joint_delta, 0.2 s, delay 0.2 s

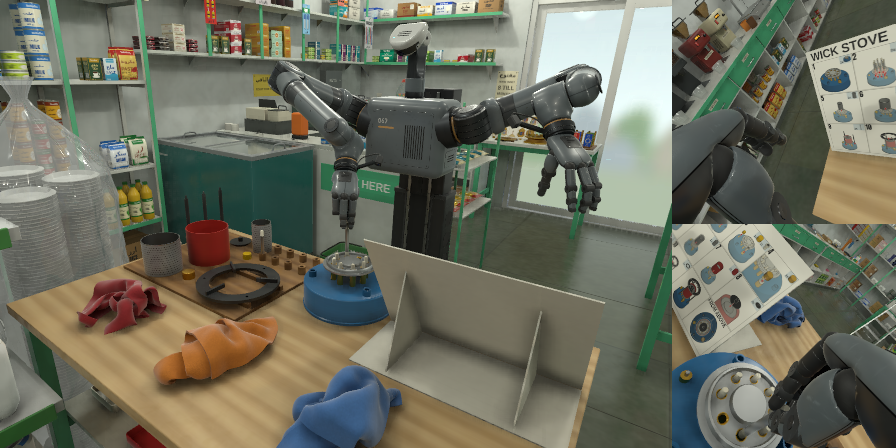R joints 108 46 -102 103 -110 43 -114, 523 61 210, 5 2 -100, 88 48 5, 0, tips 17 37 123, 24 52 124, 6 54 124, -13 42 57. L joints 71 139 -74 116 -91 59 -132, 399 522 332, 0 0 -100, -70 -71 0, 96, tips 17 13 122, 29 -106 123, 6 -107 125, -18 -107 121. Torso joints 683. Camera 1417 636 579, -78 -53 -33, -57 82 2

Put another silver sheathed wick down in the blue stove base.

R495496498501488498510501t501509497i500496499m500496498r500500500
